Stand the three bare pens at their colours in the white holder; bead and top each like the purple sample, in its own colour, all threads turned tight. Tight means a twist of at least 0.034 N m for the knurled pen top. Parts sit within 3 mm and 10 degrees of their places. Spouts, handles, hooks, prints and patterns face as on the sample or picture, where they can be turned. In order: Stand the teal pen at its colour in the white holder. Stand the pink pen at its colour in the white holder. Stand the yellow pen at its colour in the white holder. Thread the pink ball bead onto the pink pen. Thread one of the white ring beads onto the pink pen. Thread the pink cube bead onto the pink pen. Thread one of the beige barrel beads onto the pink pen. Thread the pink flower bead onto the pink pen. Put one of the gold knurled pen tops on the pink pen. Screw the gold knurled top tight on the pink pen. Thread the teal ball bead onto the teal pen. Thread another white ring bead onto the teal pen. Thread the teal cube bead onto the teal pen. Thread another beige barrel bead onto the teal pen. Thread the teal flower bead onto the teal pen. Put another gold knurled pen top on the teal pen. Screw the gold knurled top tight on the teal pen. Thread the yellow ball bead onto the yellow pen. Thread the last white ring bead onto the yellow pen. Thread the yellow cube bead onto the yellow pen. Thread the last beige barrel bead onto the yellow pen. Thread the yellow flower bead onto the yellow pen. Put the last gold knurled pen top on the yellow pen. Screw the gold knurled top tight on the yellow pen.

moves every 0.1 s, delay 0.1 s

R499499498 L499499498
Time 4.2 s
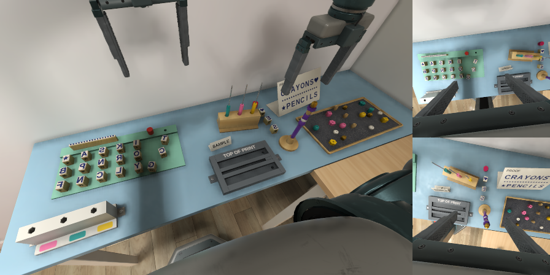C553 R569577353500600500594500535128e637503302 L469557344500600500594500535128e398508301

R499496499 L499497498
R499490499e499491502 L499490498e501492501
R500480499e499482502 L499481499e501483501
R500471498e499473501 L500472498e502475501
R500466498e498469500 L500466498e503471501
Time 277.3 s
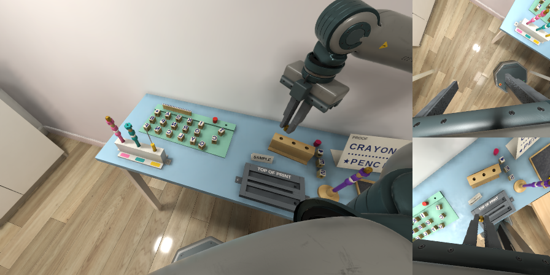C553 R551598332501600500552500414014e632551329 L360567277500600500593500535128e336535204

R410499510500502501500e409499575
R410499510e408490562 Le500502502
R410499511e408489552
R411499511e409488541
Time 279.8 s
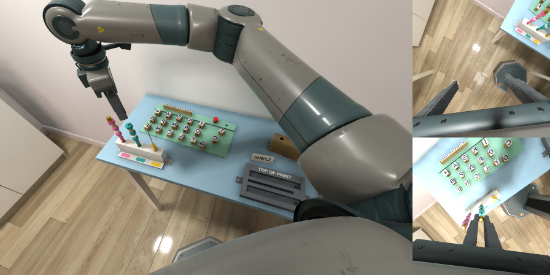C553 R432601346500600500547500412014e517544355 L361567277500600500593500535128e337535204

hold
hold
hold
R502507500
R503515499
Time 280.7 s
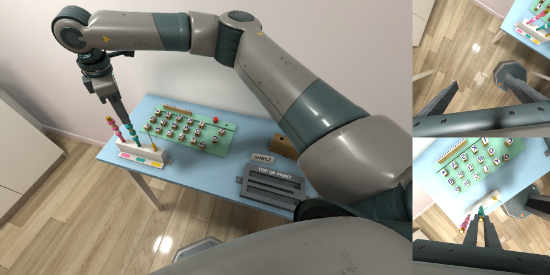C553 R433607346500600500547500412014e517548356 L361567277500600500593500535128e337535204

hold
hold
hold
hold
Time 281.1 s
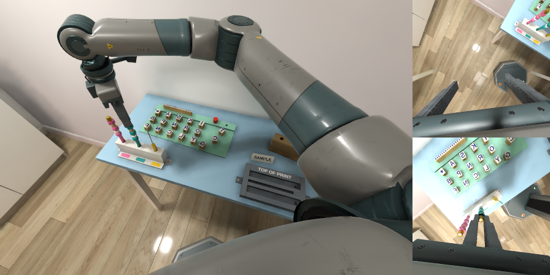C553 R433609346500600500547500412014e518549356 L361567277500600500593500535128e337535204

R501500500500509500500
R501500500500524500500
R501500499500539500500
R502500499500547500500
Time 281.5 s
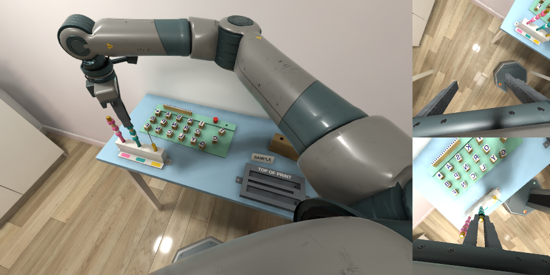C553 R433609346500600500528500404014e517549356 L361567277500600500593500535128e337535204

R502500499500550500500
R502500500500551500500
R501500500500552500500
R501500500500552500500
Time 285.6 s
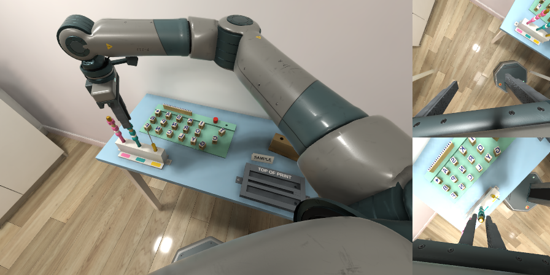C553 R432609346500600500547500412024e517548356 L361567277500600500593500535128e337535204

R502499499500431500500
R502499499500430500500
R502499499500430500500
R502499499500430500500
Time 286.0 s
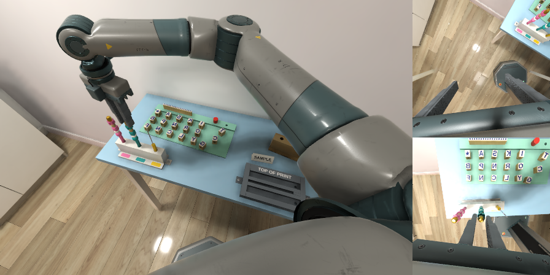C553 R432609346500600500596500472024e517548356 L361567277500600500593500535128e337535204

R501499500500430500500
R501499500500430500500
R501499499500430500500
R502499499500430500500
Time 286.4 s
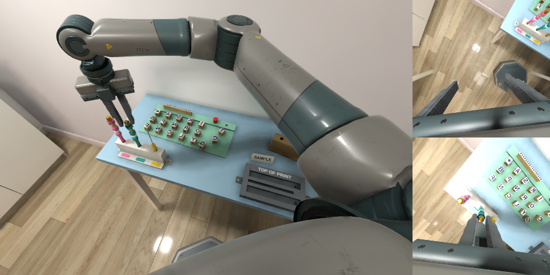C553 R432609346500600500587500549024e517548356 L361567277500600500593500535128e337535204

R502499499500430500500
R502499499500434500500
R502499499500452500500
hold
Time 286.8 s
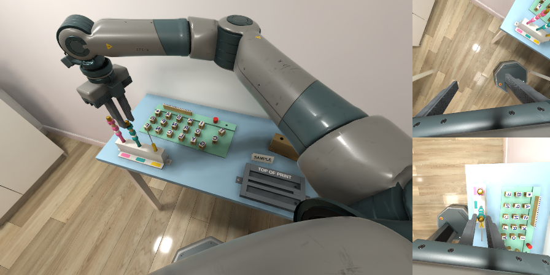C553 R432609346500600500529500596024e517548356 L361567277500600500593500535128e337535204

hold
hold
hold
hold
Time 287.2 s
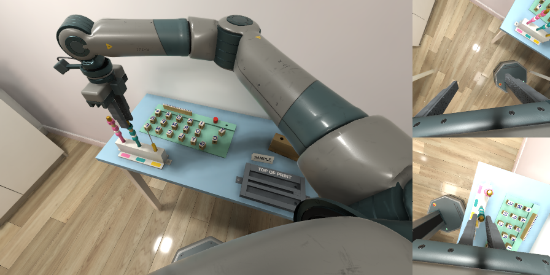C553 R433609346500600500514500599024e517548356 L361567277500600500593500535128e337535204

R501499500500522500487
R501499500500544500500
R501499499500561500500
R501499499500567500495
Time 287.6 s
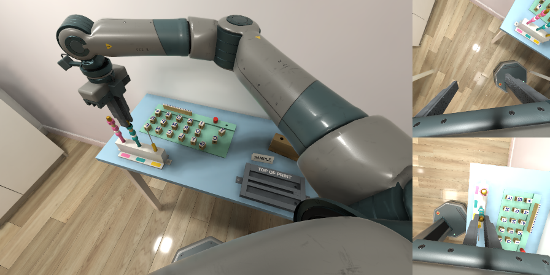C553 R432609346500600500549500587015e517548356 L361567277500600500593500535128e337535204

R502499499500569500500
R502499499500570500500
R502499500501570500500
R501499500501570500500
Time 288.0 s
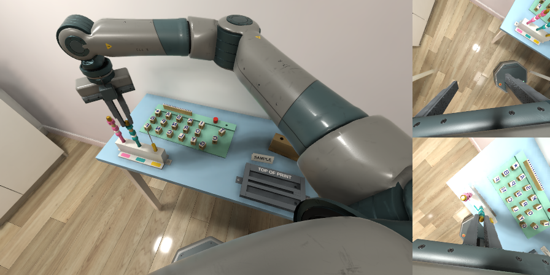C553 R432609346500600500596500526014e517548356 L361567277500600500593500535128e337535204

R501499500500570500500
R501499499500570500500
R502499499500570500500e497503499
R502499499501570500500
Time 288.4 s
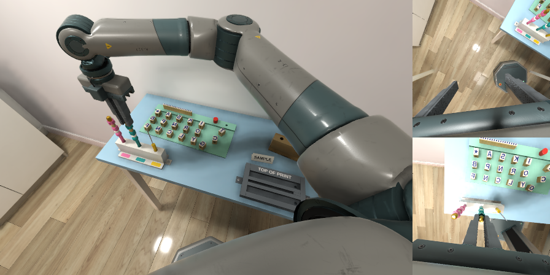C553 R432609346500600500586499450014e517548356 L361567277500600500594500535128e337535204

R502499499501570500500
R502499500500570500500
R502499500500570500500
R502499500500570500500
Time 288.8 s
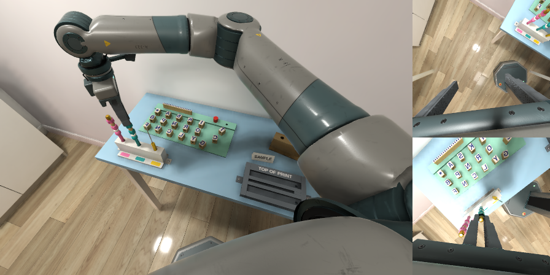C553 R432608346500600500525500403014e517547356 L361565277500600500593500535128e337535204

R501499499501570500500
R501499499501570500500
R501499499501570500500
R502499499500570500500e499504500
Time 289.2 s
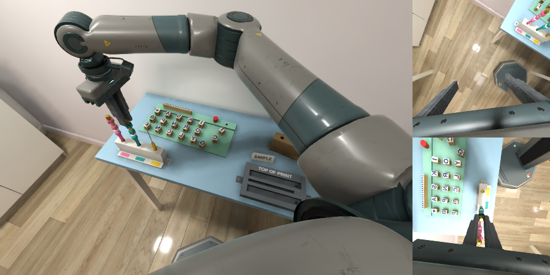C553 R432608346500600500448500415014e517546356 L361565277500600500594500535128e337535204

R502499499500570500500
R502499500501570500500
R502500499501570500500
R502500499501570500500
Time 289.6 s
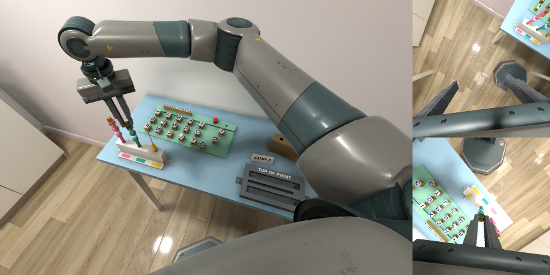C553 R432610346500600500403500477014e517550356 L361568277500600500593500535128e337536203

R502499499500570500500
R502499500500569500500
R501499500500569500500
R501499499500566500500
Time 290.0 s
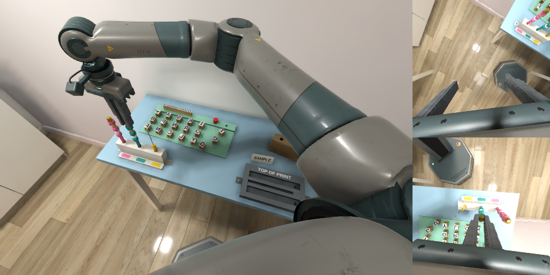C553 R432610346500600500415500553014e517550356 L361568277500600500593500535128e337535203

R501499499500548500500
R502499499500527500500
hold
hold
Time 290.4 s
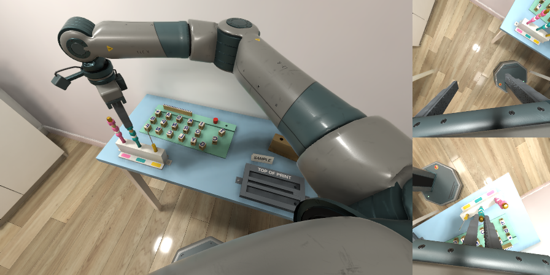C553 R432610346500600500444500583014e517550356 L361568277500600500593500535128e337535203

hold
hold
R501499499500478500510
R501499499500456500500
R501499499500438500500
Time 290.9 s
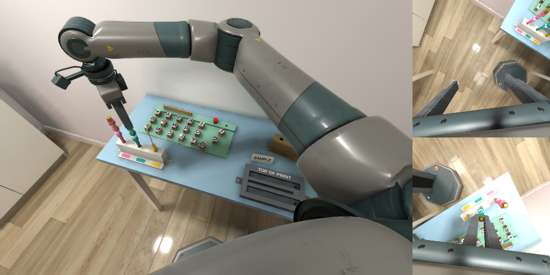C553 R432610346500600500441500581016e517550356 L361568277500600500593500535128e337535203

R502499499500432500500
R502499499500431500500
R502499499500430500500
R501499499500430500500
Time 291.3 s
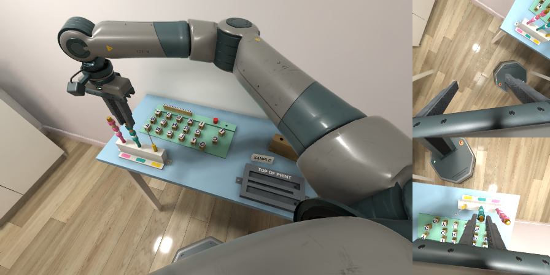C553 R432610346500600500401500512024e517549356 L361568277500600500593500535128e337535203

R501499499500430501500
R501499499500430501500
R502499499500430501500
R502499499500430500500
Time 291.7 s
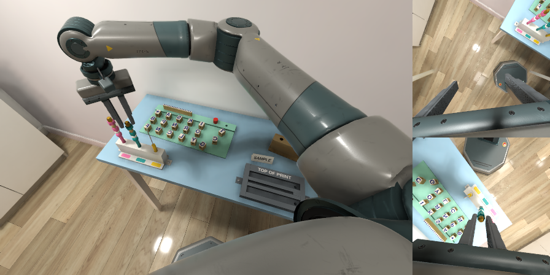C553 R432610346500600500416500446024e517549356 L361568277500600500593500535128e337535203

R502499499500430500500
R501499499500430500500
R501499499500430500500
R501499500500430500500
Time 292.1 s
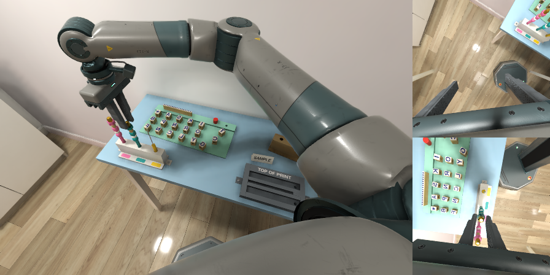C553 R432610346500600500490500400024e517549356 L361568277500600500593500535128e337535203

R502499500500430500500
R502499499500430500500
R502499499500430500500
R502499499500431500500
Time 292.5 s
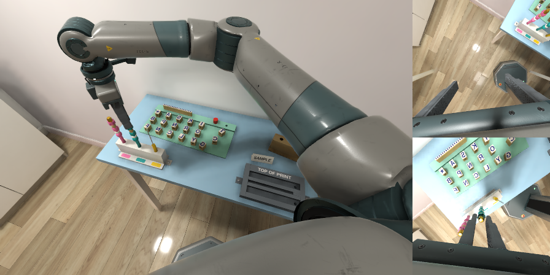C553 R432610346500600500564500423024e517549356 L361568277500600500593500535128e337535203

R501499499500431500500
R501499499500430500500
R501499499500430500500
R502499499500430500500
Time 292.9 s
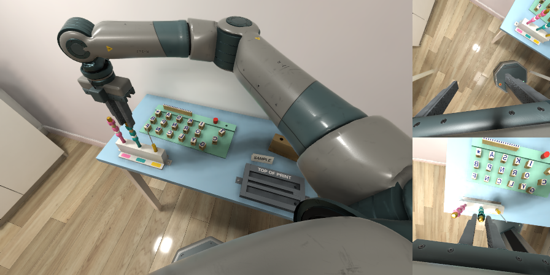C553 R432610346500600500600500491024e517549356 L361568277500600500593500535128e337535203

R502499499500430500500
R502499500500430500500
R502499500500430500500
R501499500500430500500
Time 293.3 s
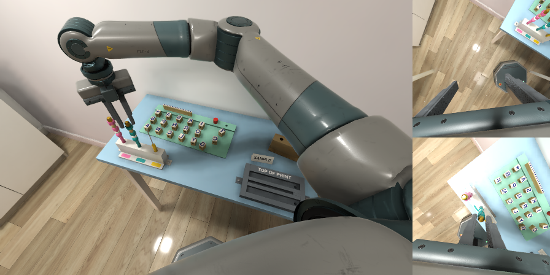C553 R432610346500600500576500565024e517549356 L361568277500600500593500535128e337535203

R501499499500434500500
R501499499500452500500
hold
R502499499500490500500
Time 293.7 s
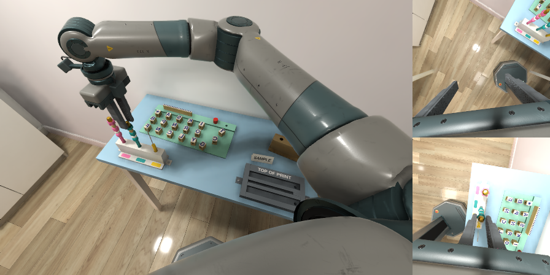C553 R432610346500600500519500598024e517549356 L361568277500600500593500535128e337535203

hold
hold
hold
R501499499500522500486
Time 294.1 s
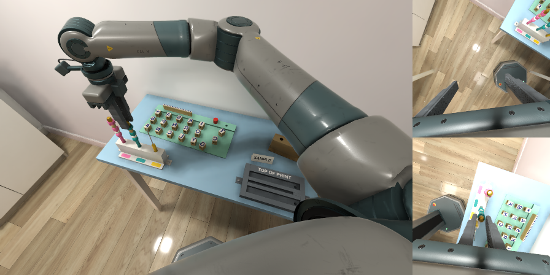C553 R432610346500600500514500599024e517549356 L361568277500600500593500535128e337535203

R501499499500544500500
R501499499500562500500
R502499499500568500500
R502499499500569500495
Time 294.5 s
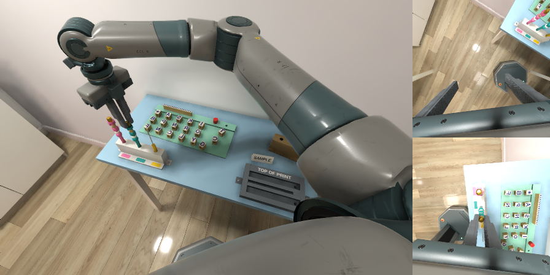C553 R432610346500600500565500576015e517549356 L361568277500600500593500535128e337535203

R502499500500570500500
R502498500500570500500
R502498500500570500500
R502498499500570500500
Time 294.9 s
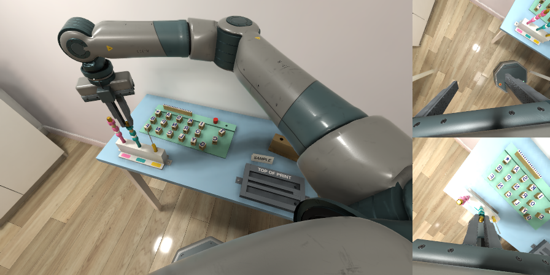C553 R432610346500600500600500507014e517549356 L361568277500600500593500535128e337535203

R502499499501570500500
R502499499501570500500
R502499499500570500500
R501499499500570500500
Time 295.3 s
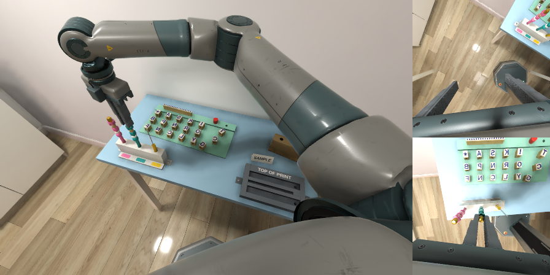C553 R432610346500600500575500434014e517548356 L361568277500600500593500535128e337535203

R501499499500570500500
R501499499500570500500
R502499499500570500500e498505500
R502499500500570500500
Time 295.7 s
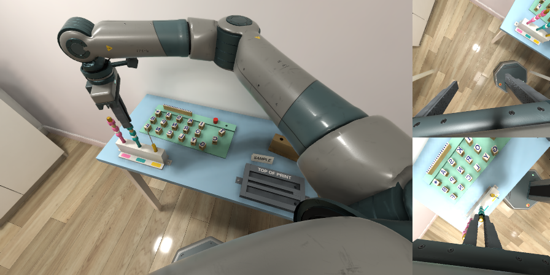C553 R432610346500600500505500400014e517549356 L361568277500600500593500535128e337535203

R502499500500570500500
R502499499501570500500
R502499499501570500500
R502499499501570500500
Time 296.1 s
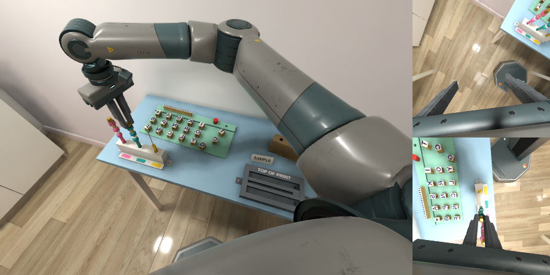C553 R432611346500600500440500420014e517550356 L361568277500600500593500535128e337536203

R502499500500570500500
R502499500500570500500
R502499500500570500500
R502499499500570500500
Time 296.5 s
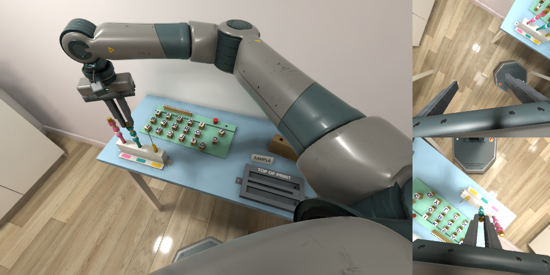C553 R432611346500600500400500497014e517551356 L361568277500600500593500535128e337536203

R502499499500570500500
R501499499500570499500
R501499499500566499500
R501499499500548499500
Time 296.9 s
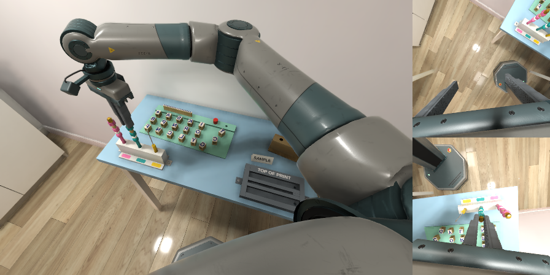C553 R432611346500600500427500569014e517551356 L361568277500600500593500535128e337536203

hold
R502498499500510500500
hold
hold
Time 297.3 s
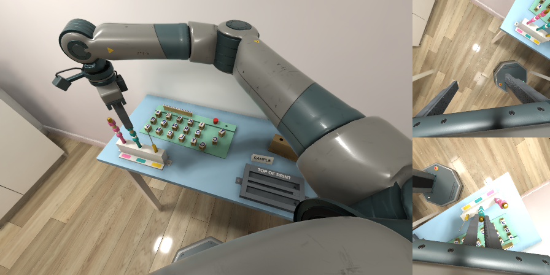C553 R432611346500600500445500583014e517551356 L361568277500600500593500535128e337536203

hold
hold
R502499499500478500510
R502499499500456500500
R502499499500438500500
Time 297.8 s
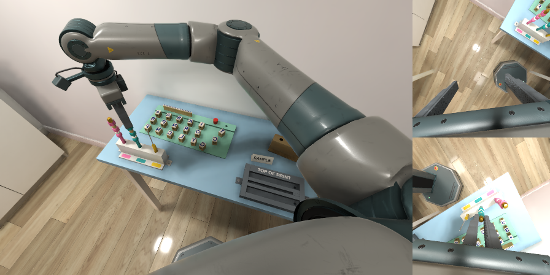C553 R432611346500600500436500577024e517551356 L361568277500600500593500535128e337536203

R502499499500432500500
R502499499500431500500
R502499499500430500500
R501499499500430500500
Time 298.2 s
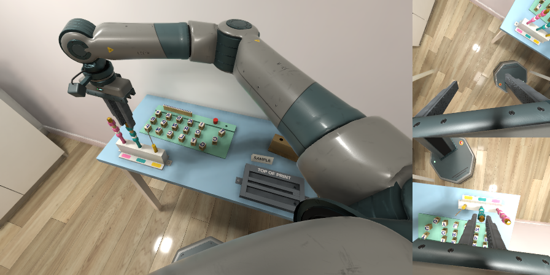C553 R433611346500600500401500512024e517550356 L361568277500600500593500535128e337536203

R501499499500430500500
R501499500500430501500
R502500500500430501500
R502500500500430500500
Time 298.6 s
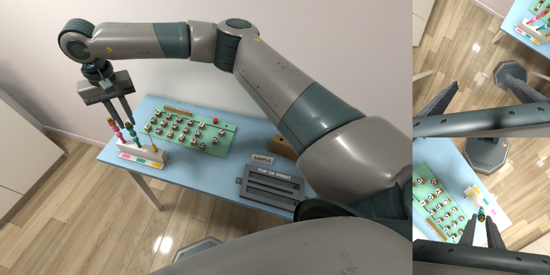C553 R432611346500600500422500438024e517550356 L361568277500600500593500535128e337536203

R502499499500430500500
R501499499500430500500
R501499499500430500500
R502499499500430500500
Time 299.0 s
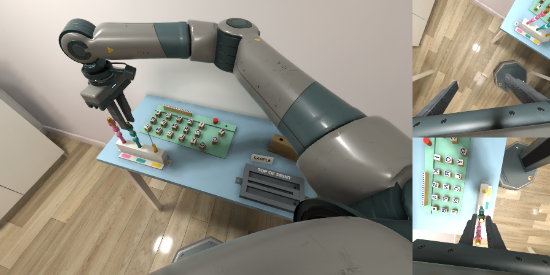C553 R432611346500600500490500401024e517550356 L361568277500600500593500535128e337536203

R502499499500430500500
R502499499500430500500
R501499499500430500500
R501499499500430500500
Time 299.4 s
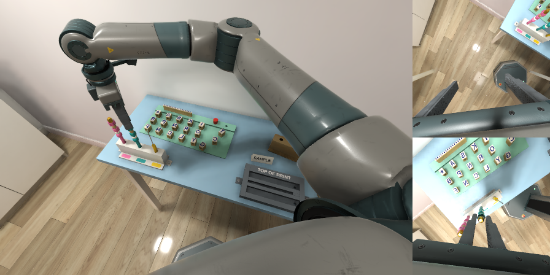C553 R433611346500600500564500423024e517549356 L361568277500600500593500535128e337536203

R501499499500430500500
R502499499500430500500
R502499499500430500500
R502499499500430500500
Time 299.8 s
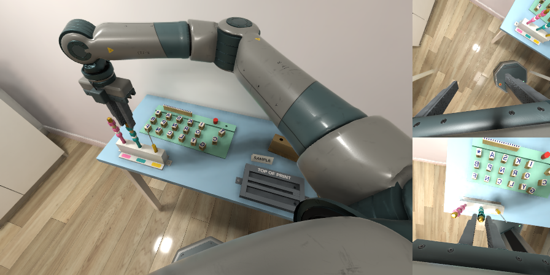C553 R432611346500600500600500492024e517549356 L361568277500600500593500535128e337536203

R501499499500430500500
R501499500500430500500
R501499500500431500500
R502499499500430500500
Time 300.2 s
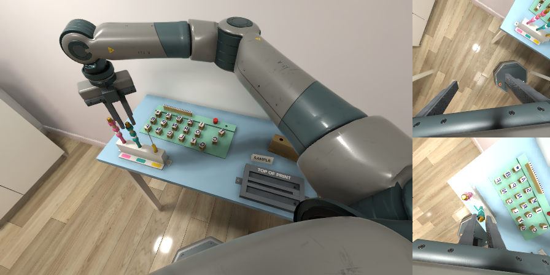C553 R432611346500600500582500557024e517549356 L361568277500600500593500535128e337536203

R502499499500434500500
R502499499500452500500
hold
R501499499500490500500
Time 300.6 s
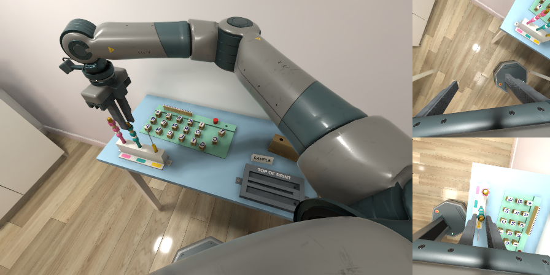C553 R432611346500600500519500598024e517549356 L361568277500600500593500535128e337536203

hold
hold
hold
R502499499500522500486
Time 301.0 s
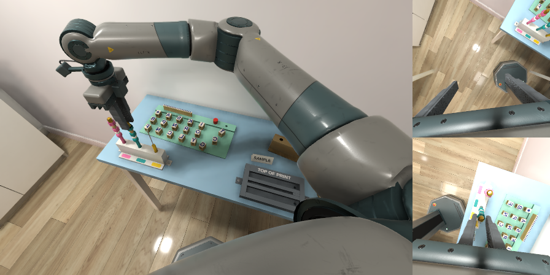C553 R432611346500600500514500599024e517549356 L361568277500600500593500535128e337536203

R502499499500544500500
R502499499500562500500
R502499500500568500500
R502499500500570500495
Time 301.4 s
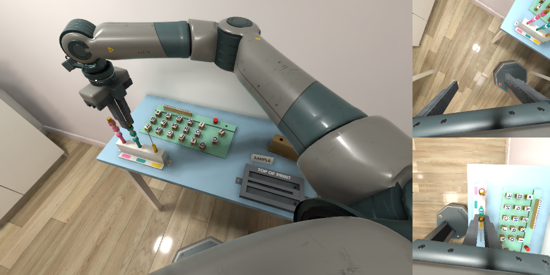C553 R432611346500600500557500582014e517549356 L361568277500600500593500535128e337536203

R502499500500570500500
R502499499500570500500
R502499499500570500500
R502499499500570500500
